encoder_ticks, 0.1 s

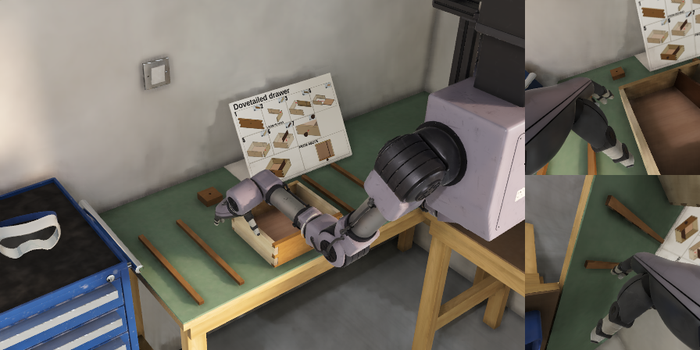R joints 10 -5 72 -42 -55 -47, 517 -366 88, 8 -89 -46, 71 37 -60, 96, tips 15 -13 123, 26 104 125, 5 106 126, -11 40 66, -27 38 59. L joints 25 -5 68 11 -55 7, 631 161 107, 0 -34 -94, -100 -5 1, 96, tips 15 12 123, 26 -106 124, 5 -106 126, -16 -107 122, -39 -99 105. Torso joints 573. Base. Camera -603 1073 1281, 65 -52 -55, -62 -79 1
2164,1997,2868,1575,1417,1514,96,15,-13,123,26,104,125,5,106,126,-11,40,66,-27,38,59,2332,1986,2819,2171,1423,2131,96,15,12,123,26,-106,124,5,-106,126,-16,-107,122,-39,-99,105,573,0,0,2048

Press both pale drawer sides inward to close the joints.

2188,1991,2865,1664,1419,1624,96,15,-13,123,26,105,125,5,107,125,-11,40,66,-27,38,59,2332,1986,2819,2171,1422,2131,96,15,12,124,26,-106,125,5,-106,126,-16,-107,122,-40,-102,103,573,0,0,2048
